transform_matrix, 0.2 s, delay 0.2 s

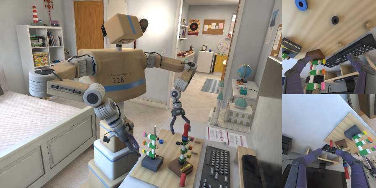R 470 -236 981, 33 45 -83, -81 59 0, 36, tips 0 -26 146, 0 26 147. L 407 207 883, 44 -18 -88, 39 92 1, 98, tips 0 58 146, 0 -57 146. Base. Camera 939 -695 1464, -67 66 -33, 69 72 5
right matrix: -0.492 -0.806 0.331 0.470 -0.666 0.593 0.453 -0.236 -0.561 0.003 -0.828 0.981; gripper: 0.036; thumb: 0.000 -0.026 0.146; index: 0.000 0.026 0.147
left matrix: -0.810 0.389 0.439 0.407 0.346 0.921 -0.177 0.207 -0.473 0.009 -0.881 0.883; gripper: 0.098; thumb: 0.000 0.058 0.146; index: 0.000 -0.057 0.146
base: 0.000 0.000 0.000

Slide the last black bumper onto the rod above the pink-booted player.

right matrix: -0.492 -0.805 0.331 0.470 -0.667 0.593 0.452 -0.236 -0.560 0.002 -0.829 0.981; index: 0.000 0.027 0.147
left matrix: -0.842 0.147 0.519 0.371 0.122 0.989 -0.082 0.253 -0.526 -0.006 -0.851 0.816
